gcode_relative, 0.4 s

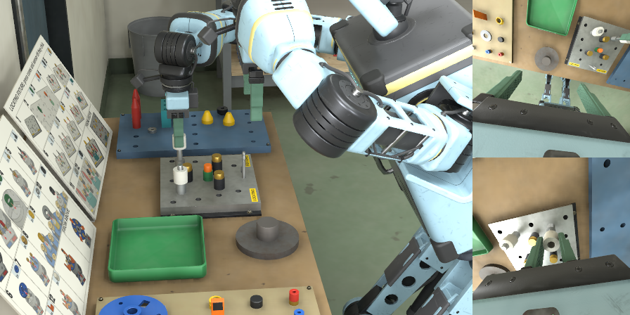R 537 -93 85, 0 0 -100, 0 -100 0, 29. L 401 163 281, 0 0 -100, 0 -100 0, 110. Base. Camera 541 1476 855, -7 -88 -46, -100 9 0

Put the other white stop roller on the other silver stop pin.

T1 G91 G1 X0.2 Y0.2 Z-9.4 A0.0 B0.0 C0.0 S0.0
